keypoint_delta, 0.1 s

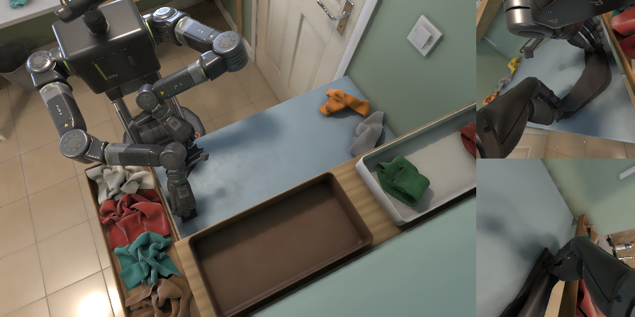R -214 1011 249, -27 95 -15, 45 -2 -89, 0, tips 15 40 125, 22 51 126, 5 49 126, -12 47 122, -28 49 109. L -226 973 473, 7 100 -6, -79 9 61, 0, tips 15 -37 124, 22 -50 126, 4 -49 126, -13 -47 121, -27 -49 109. Base. Camera 1043, -3 92 40, 100 3 0

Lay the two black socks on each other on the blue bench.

R501501500t504532484i496480491m500490495r500500500l500501500 L510511500494500504502499500t504469486i496519491m501509495r500500500l499500500 B500500500
